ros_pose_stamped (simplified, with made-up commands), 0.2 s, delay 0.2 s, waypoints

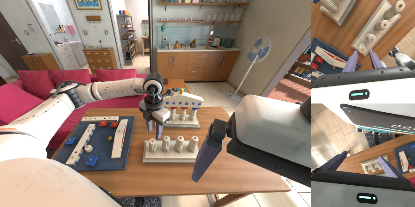R 248 -61 373, 0 0 -100, 1 100 0, 128. L 413 196 179, 0 0 -100, -26 -97 0, 45. Base. Camera 146 42 595, 69 38 -61, 48 -88 0
right_pose: {position: {x: 0.2480, y: -0.0605, z: 0.3734}, orientation: {x: -0.004, y: -1.000, z: 0.000, w: 0.002}}
right_gripper: {position: 0.1280}
left_pose: {position: {x: 0.4132, y: 0.1957, z: 0.1790}, orientation: {x: -0.992, y: 0.130, z: -0.002, w: 0.002}}
left_gripper: {position: 0.0453}
base: {forward: 0.0000, left: 0.0000, turn_left: 0.000}

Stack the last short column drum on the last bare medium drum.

right_pose: {position: {x: 0.2479, y: -0.0604, z: 0.3737}, orientation: {x: 0.000, y: -1.000, z: 0.000, w: 0.000}}
left_pose: {position: {x: 0.3653, y: 0.2834, z: 0.1490}, orientation: {x: -0.986, y: 0.169, z: 0.002, w: 0.002}}
